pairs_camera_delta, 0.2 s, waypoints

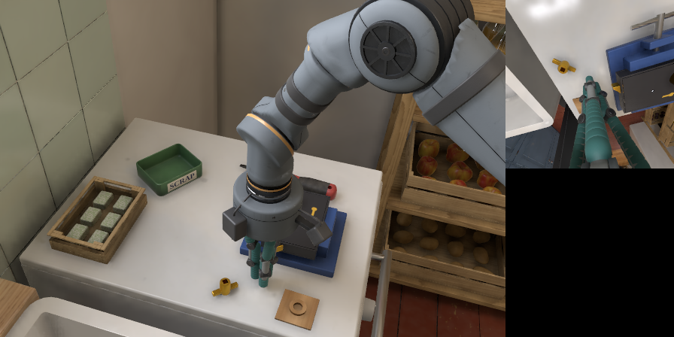R 16 177 845, -3 75 66, -15 -65 74, 8. Camera 714, 4 -75 -66

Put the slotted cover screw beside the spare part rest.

rotation rx=+0.0 ry=+0.0 rz=+0.0 grip=+12
